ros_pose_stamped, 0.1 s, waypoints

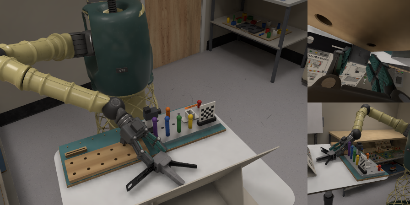R 827 59 49, 72 52 -46, -59 81 -1, 56. Camera 1524 -30 785, -80 11 -59, 18 98 -6
pose: {position: {x: 0.8274, y: 0.0588, z: 0.0494}, orientation: {x: -0.264, y: 0.812, z: 0.158, w: 0.496}}
gripper: {position: 0.0557}

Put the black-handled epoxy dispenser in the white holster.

pose: {position: {x: 0.8358, y: 0.0652, z: 0.0790}, orientation: {x: -0.264, y: 0.813, z: 0.158, w: 0.494}}
gripper: {position: 0.0384}
